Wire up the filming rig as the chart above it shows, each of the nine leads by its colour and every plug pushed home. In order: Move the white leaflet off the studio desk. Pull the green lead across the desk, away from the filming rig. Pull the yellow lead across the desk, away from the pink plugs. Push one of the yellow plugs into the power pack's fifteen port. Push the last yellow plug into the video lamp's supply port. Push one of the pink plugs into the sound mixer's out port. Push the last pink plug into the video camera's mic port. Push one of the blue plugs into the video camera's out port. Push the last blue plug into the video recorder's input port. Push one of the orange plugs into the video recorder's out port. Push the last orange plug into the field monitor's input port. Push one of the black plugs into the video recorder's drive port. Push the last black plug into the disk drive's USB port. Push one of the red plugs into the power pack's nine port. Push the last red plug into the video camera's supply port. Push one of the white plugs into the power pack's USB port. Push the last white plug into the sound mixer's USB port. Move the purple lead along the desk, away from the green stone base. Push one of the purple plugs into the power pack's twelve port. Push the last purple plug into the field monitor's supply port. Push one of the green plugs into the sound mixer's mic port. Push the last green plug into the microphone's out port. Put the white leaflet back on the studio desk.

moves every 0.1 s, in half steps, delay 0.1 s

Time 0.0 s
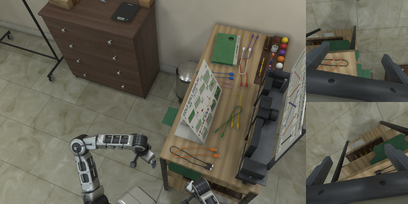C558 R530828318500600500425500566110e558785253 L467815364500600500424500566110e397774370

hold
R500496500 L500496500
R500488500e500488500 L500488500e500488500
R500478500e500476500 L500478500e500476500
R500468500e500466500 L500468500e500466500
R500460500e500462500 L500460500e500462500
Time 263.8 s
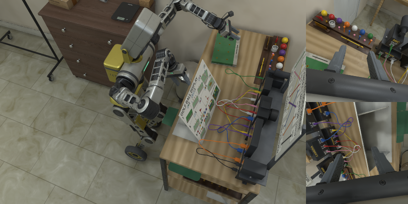C558 R523782455546587480421550535060e478743397 L613787544581557491489500401045e523766605

done
